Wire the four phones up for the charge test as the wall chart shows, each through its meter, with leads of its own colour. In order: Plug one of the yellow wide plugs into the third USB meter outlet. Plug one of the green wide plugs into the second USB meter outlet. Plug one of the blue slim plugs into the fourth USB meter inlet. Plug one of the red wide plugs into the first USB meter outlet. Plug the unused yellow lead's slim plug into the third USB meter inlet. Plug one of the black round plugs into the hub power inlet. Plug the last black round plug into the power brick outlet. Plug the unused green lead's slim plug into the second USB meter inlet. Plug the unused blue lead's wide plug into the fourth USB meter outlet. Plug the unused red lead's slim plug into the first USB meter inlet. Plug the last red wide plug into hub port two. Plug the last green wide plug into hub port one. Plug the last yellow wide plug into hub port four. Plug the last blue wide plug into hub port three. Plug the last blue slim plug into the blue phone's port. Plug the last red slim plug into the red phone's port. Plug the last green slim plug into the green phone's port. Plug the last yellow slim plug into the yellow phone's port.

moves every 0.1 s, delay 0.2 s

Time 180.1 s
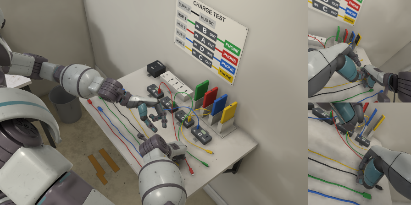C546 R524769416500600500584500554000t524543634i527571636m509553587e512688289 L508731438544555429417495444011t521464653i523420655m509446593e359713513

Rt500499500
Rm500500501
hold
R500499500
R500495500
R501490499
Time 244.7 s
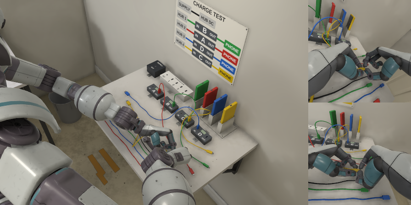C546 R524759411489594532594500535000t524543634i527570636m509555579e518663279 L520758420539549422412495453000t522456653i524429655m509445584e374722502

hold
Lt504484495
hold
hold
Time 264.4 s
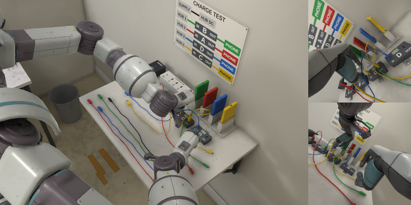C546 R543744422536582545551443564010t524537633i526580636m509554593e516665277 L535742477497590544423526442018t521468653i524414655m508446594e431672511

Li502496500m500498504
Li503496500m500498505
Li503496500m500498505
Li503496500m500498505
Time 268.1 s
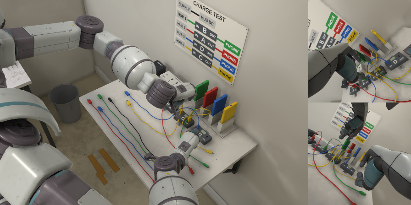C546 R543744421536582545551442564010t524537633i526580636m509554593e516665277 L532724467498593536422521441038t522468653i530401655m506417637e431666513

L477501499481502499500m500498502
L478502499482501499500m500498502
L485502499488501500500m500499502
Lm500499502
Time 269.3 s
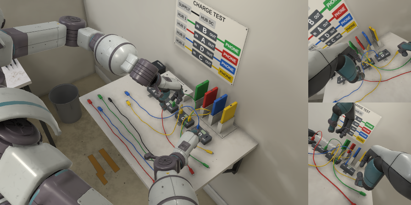C546 R543745422536582545551443564010t524537633i526580636m509554593e516665277 L519724464500600500420500440041t521468653i530401655m506411645e411672525

Lt500516500i495496500
Lt500513500i497491500
Lt500512500i498490500m500502492
Lt500511500i499489500m500500497
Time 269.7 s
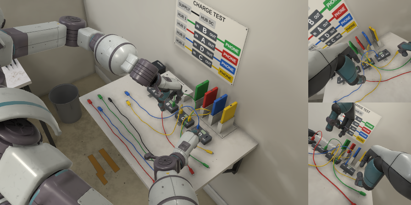C546 R543745422536582545551443564010t524537633i526580636m509554593e516665277 L519724464500600500420500440039t521482653i523401655m508444601e411672525

Lt500511500i500490500
Lt500511500i500490499
Lt500511500i500490500
Lt500510500i500490499
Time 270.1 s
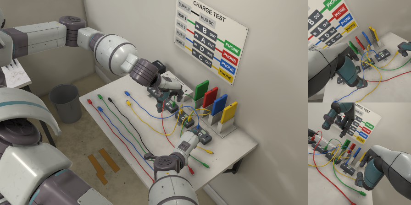C546 R543745422536582545551443564010t524537633i526580636m509554593e516665277 L519724464500600500420500440062t521498653i522385655m508445593e411672525

Lt500509498i500491498
hold
Ri500499500 Lt500501500i500501500
R498503493497502503500i500498499 L498502493496500497500t500493501i500503501e495503502
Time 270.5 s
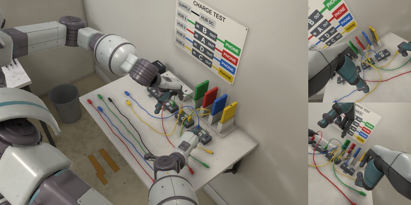C546 R543745422536582545551443564010t524537633i526580636m509554593e516665277 L519724464500600500420500440081t521511652i521374654m508445593e411672525

R494507482493505508500t500503499i500496498m500500498 L496505482490500493500t500489501i500505500e485512502
R492509474489507511500t500502500i500499500m500501500 L493507475485499490500t500488501i500506500e478522502
R491509472488508512500t500502499i500498499m500501500 L493507473483499488500t500489500i500509499e474526500
R490511471487508513500t500501500i500501500m500500501 L493509473483499488500t500489500i500509500
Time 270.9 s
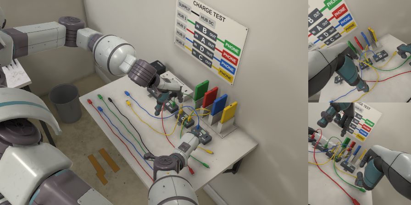C546 R542746418533585540555448565008t524537633i526578635m509554593e516663276 L519725461504600494420499440072t521505653i522379655m508445593e408674525

R491510472487507513500t500500501i500501500 L494508472483500488500t500489500i500510500
R492511472487507513500t500499501 L494508472483500489500t500489500i500510500
R492512471487508513500 L494508471483500489500t500490500i500511500
R492510472488508513500 L494507472483499488500t500491500i500510500e473529492
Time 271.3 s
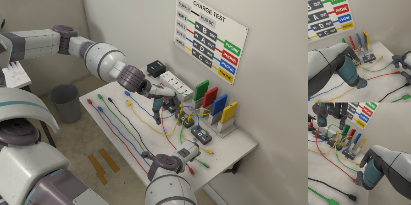C546 R538751406521595522570470565006t524539633i526577635m509554593e515657273 L517728449520594472420499440052t521491653i522391655m508445593e398685525

R492510473488507513500 L493506472482499488500t500491500i500510500e472529490
R494508480491505509500 L494505472482499488500t500491500i500510500e472531487
R498504490495503505500 L494504471483500488500t500491500i501511500e473533483
L494505470483500488500t500491500i501511500e473534479
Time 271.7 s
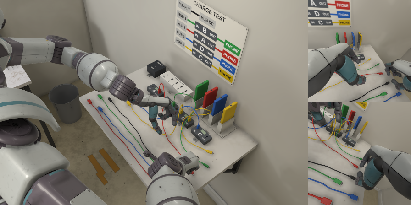C546 R534756393504600504580494560007t524538634i526578635m509554593e514653270 L516730436534580451420497440034t521479653i522404655m508445593e388697521

R501499500499500500500 L495503471483499488500t500490500i501506500e473535476
L496502478487499491500t500496500i500505500
L497502489t500496500i500503500
Lt500498499i500504499m500500499
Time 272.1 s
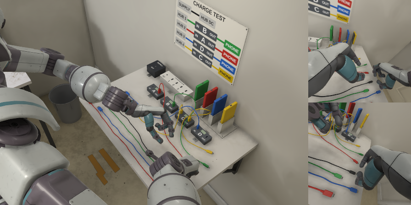C546 R533756391500600500581500558007t524538634i526578635m509554593e515652270 L514731424545561435420496440016t521468654i523417655m508445593e378710514

Lt501492498i502509498m500500497
Lt500499500i500501500m500501500
Li500497501m500500501
R500500500 Li499496501
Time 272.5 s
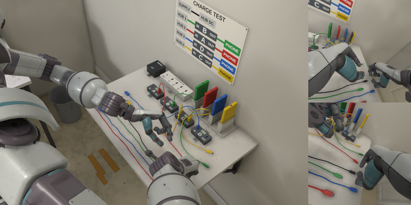C546 R533756391501600500581500558007t524538634i526578635m509554593e515652271 L513731421548555432420496440008t522463653i524423654m508445592e375714511

hold
hold
R500507501500498500500 L501504497499499500500
R500518502500494500500e503503505 L502511492499497500500
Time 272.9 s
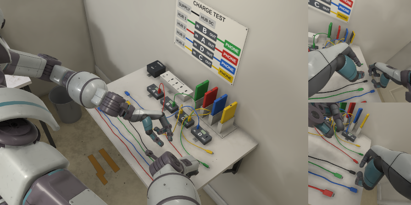C546 R533756391500600500581500558007t524538634i526578635m509554593e515653271 L513731421548555432420496440010t521464653i523421655m508445593e375714511

R500525502500493500500 L502517487499495500500
R501523501500495500500 L503518486500494500500
R500519500 L502514489500495500500
R500513500
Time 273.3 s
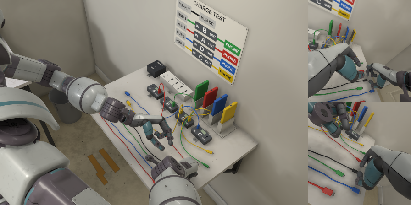C546 R533764391501600499577500564007t524538634i526578635m509554593e516654272 L514735417551554433423495437010t521464653i523421655m508445593e374718506

R500508500
hold
hold
hold
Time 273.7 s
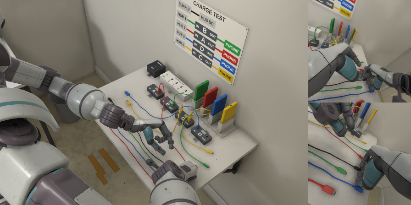C546 R533769391500600499576500565007t524538634i526578635m509554593e516657274 L515738415553554435425495434010t521464653i523421655m508445593e374723501

hold
Rt500503499i500499500
Rt500506500i500496501
Rt500505500
Rt500503500i501495500
Rt500503500i501494500
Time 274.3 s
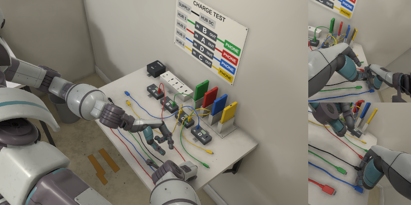C546 R533769391500600499576500565002t524542633i526575636m509554593e516657274 L515738415553555435425495434010t521464653i523421655m508445593e374723501

Ri501495500
Rt500500499i500499499
Rt501503497i501497497m500500497
Rt501506496i501494496m500499496
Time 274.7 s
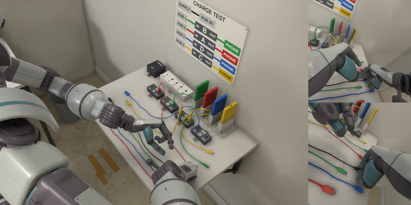C546 R533769391500600499576500565000t524544634i527571636m509554593e516657274 L515738415553555435425495434010t521464653i523421655m508445593e374723501

Rt501507496i501493496m500499496
R500499501t501507497i501492496m500500496
R500495501m500500496
R500490501502500501500m500500496
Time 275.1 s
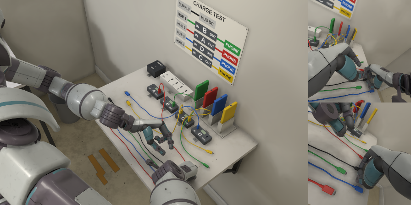C546 R533769391500600499576500565000t524545632i527571635m509553589e516657274 L515738415553555435425495434010t521464653i523421655m508445593e374723501

R500488500506500504500m500500496
R499488500510500508500 L502503498
R499488500512500510500m500500496 L509516489e508507490
R499489500513500511500 L516527480
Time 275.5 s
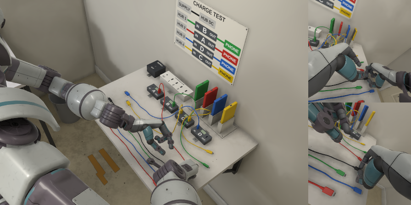C546 R533764392495600507576499565000t525545632i527571635m509554583e514654270 L515738415553554435425495434010t521464653i523421655m508445593e374723500

R499489501513500511500 L518531477
R500490501512500510500m500502498 L515525482
R500493501508500507500 L508515490
hold
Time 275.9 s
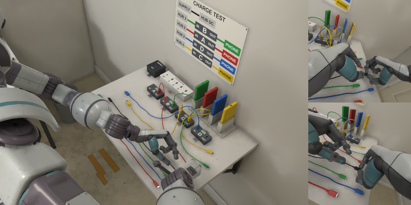C546 R532760393481595523576499565000t525545632i527571635m509554580e511650265 L521749407553555435425495435010t521464653i523421655m508445593e379729492

L500500501
hold
hold
hold
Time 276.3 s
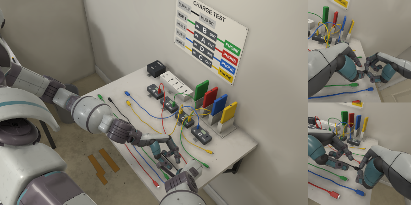C546 R531759393478594526576500565000t525545632i527571635m509556579e510649265 L522751407553554435425495434010t521464653i523421655m508445593e379730490

hold
hold
hold
hold
hold
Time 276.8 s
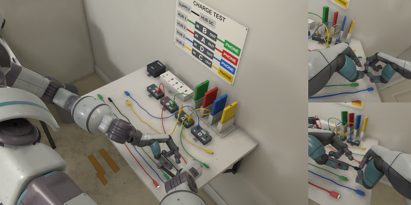C546 R531759393478594526576500565000t525545632i527571635m509556579e510649264 L522751407553555435425495434010t521464653i523421655m508445593e379730490

hold
L505502494506499504500e517497498
L509505488510498508500e531496493
L511507485509498507500e530499488
L509511487505499505500e519502487
L506509490e511503490
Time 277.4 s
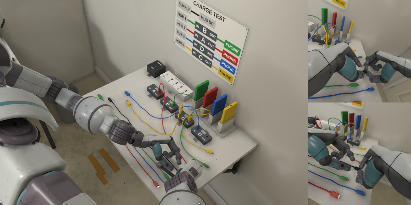C546 R531759393479594526576500565000t525545632i527571635m509556579e510649264 L523752405551561440426496433010t521464653i523421655m508445593e385729489

L505506493e507502493
Le503501496
hold
hold
